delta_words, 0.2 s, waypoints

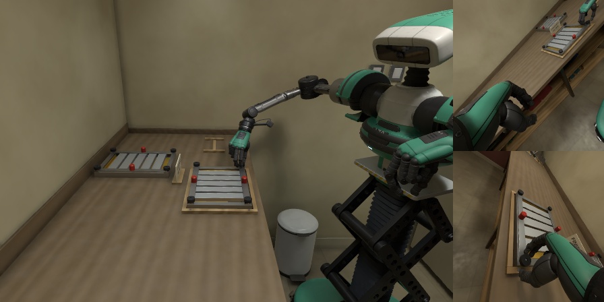R 79 525 1151, -1 100 0, -44 0 -90, 34, tips 15 22 125, 23 71 126, 7 71 125, -10 40 66, -22 39 60. L 380 288 525, 1 100 0, 98 -1 -22, 16, tips 15 -31 125, 23 -61 126, 7 -62 126, -10 -40 66, -21 -39 59. Base. Camera 573, 1 38 93, 100 -3 0

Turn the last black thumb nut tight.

R near 1 tipaway 0 close 1t500502500i500498500m500500500r500500500l500500500 L right 0 open 1t500500500m500500500r500500500l500500499 B500500500
